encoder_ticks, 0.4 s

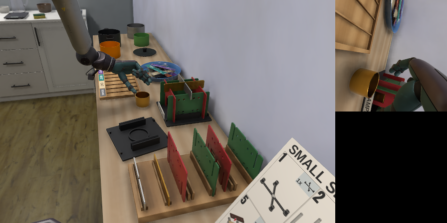R joints -43 79 2 83 60 -55 -86, 571 270 84, 53 -63 -57, 76 65 0, 83, tips 15 -2 125, 23 95 125, 6 96 125, -10 40 66, -21 39 60. Torso joints 868. Camera 365 -628 553, 28 79 -54, 95 -32 3
1558,2948,2075,2995,2732,1425,1072,83,15,-2,125,23,95,125,6,96,125,-10,40,66,-21,39,60,868

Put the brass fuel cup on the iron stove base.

1558,2972,2074,2976,2726,1425,1079,82,15,-1,124,23,95,125,6,96,125,-10,40,66,-21,39,60,868
